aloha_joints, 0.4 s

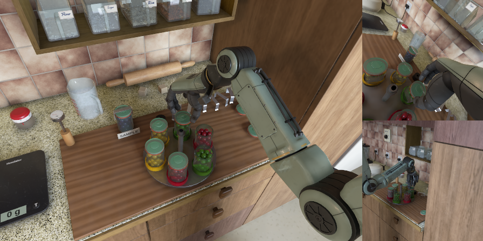R joints 3 10 103 13 -78 -21, 626 38 129, 0 0 -100, 94 33 0, 50, tips 19 21 149, 31 90 150, 8 91 150, -13 52 68. Torso joints 844. Base. Camera 185 336 654, 58 -38 -73, -51 -86 4
[0.046, 0.171, 1.798, 0.229, -1.360, -0.361, 0.44, 0.019, 0.021, 0.149, 0.031, 0.090, 0.150, 0.008, 0.091, 0.150, -0.013, 0.052, 0.068, 0.844, 0.000, 0.000, 0.000]

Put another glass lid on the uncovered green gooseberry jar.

[0.188, 0.103, 1.897, 0.244, -1.402, -0.385, 0.61, 0.019, 0.011, 0.149, 0.031, 0.100, 0.150, 0.008, 0.101, 0.150, -0.013, 0.048, 0.078, 0.844, 0.000, 0.000, 0.000]
